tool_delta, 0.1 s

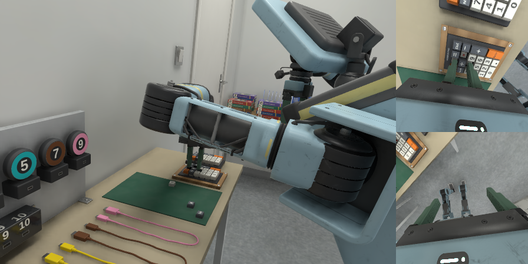R 331 165 887, 0 100 0, 68 0 73, 110. L 23 355 867, 0 100 -1, 95 0 -31, 24. Base. Camera 398, 3 27 96, 99 -10 0

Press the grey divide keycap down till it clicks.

R500500500 L500500500500500500476
